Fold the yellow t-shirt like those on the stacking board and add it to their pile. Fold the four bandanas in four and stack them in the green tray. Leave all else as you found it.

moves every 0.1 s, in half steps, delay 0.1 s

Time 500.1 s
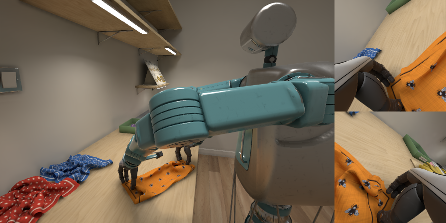C513 R519608435499600502439497579041t515519624i521575625m504575625e531533480 L461608391499600501565502424042t514482624i521426625m504425625e503522316

R500508502t501499501 Lt501499500
Rt501501501i500498500m500499500 Lt501496500i500501500m500501500
Rt501508499i500494499m500497499 L499510498t502489499i500506499m500503499
Rt501515497i500489498m500494499 Lt502482497i500510498m500506498
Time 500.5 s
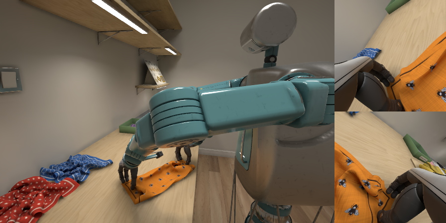C513 R519608435499600501439498579040t515520624i521574625m504575625e531533480 L461608391499600501565501424041t514482624i521426625m504425625e503521316

Rt501516497i500490498m500494499 Lt502480496i500511498m500506498
R498506501t502516497i500491498m500494499 L498508500502500500500t502482496i500511498m500507499
Rt501508498i500495499m500496499 Lt501491498i500506499
R500504500t500501500i500498500m500497500 L500506498t500500501i500502501m500503501
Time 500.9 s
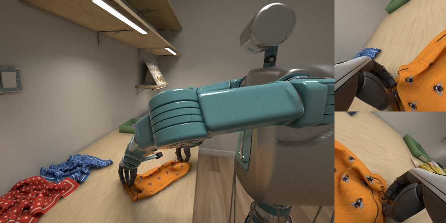C513 R519609435499600502439498579013t516537621i521562623m504567624e531533480 L461609391499600501565502424010t517461620i521439623m504433623e503522316

R500504500t499495502i500501501m500499501 Lt499505502i500498501
R500506500t499493503i500503502 L500508498t499507503i500497502
L500510498t499506502m500501501
Rt499494502m500500501 Lt499505502
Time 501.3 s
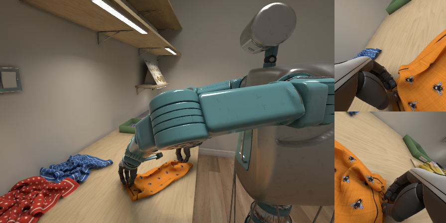C513 R519609435498600502439497579013t516536622i521561624m504566624e531533480 L461609391498600502565503424011t516463622i521440623m504435624e503522316

Lt499505502
Rt499494502 L503512497t499505502i500497501m500500501
Rt499492502i500504501m500502501 Lt499508502i500495501m500498501
Rt499490502i500506501m500503501 Lt499511502i500493501m500496501
Ri500507501m500504501 L501512496i500493501m500495501
Rt500489502i500506501m500504501 Lt499512502i500493501m500495501
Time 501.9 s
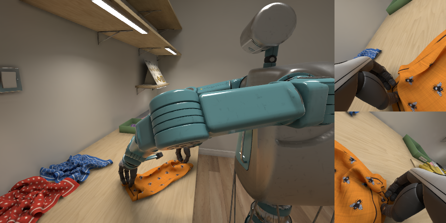C513 R519608435498600502439497579018t515533623i521565625m504566625e531533480 L461608391498600502565503424017t515466623i521435625m504434625e503522316

R502508500t500489502i501505501 L501512496t500512502i500495501m500496501
Rt500488503i501505501m500503501 Lt499513502i500495501m500496501
Rt500488502 L503512497t499513502
R500508500t500497501i500499500m500499500 L503512497t499510501i500500501m500500501
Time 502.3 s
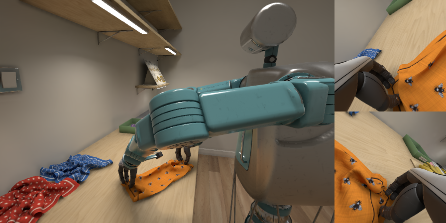C513 R519608436498600502439497580027t515528624i521570626m504570626e531533480 L461608391498600502565503424027t515472624i521430626m504430625e503522316

Rt500503500i499494499m500497499 Lt500501500i500502499m500501499
R502508499500498500500t501508498i499491498m500496498 Lt501493499i500506499m500503499
R502506500t501509498i500492498m500496499 L503510497t501487498i500508498m500504499
Rt501513497i500491498m500495499 L500510498t502481495i500511497m500506498
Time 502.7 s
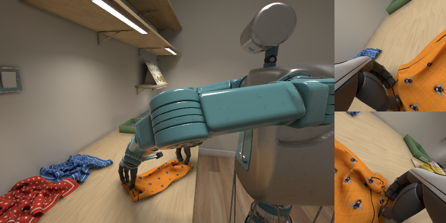C513 R519608435498600502439498579019t516532623i521564624m504567624e531533480 L461608391499600501565502424025t515472624i521433625m504432625e503522316

R498506501t501512497i500493498 Lt503477492i500514496m500508498
Rt500508498m500496500 Lt502485494i500509497
R500506500t500501500i500499500 L500506498t500496499i500503499m500503500
Rt499496502i500501501m500500501 L500508498t499501502i500501501m500500501
